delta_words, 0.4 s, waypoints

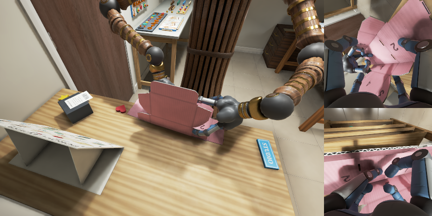R 28 583 525, 21 89 -41, 41 -46 -79, 8, tips 0 7 175, 35 0 132, 0 34 132, -34 0 132. L 186 516 441, -57 69 46, 68 70 -20, 150, tips 0 86 178, 87 0 179, 0 -83 179, -86 2 179. Base. Camera 1396, 0 73 69, 100 0 0

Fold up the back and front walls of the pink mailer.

R right 1 down 4 tipaway 0 open 16t500483508i500500500m499500500r500500500 L left 9 down 4 near 4 cw 2 tipleft 1 close 2t500499500i499500500m500500500r504499500 B500500500
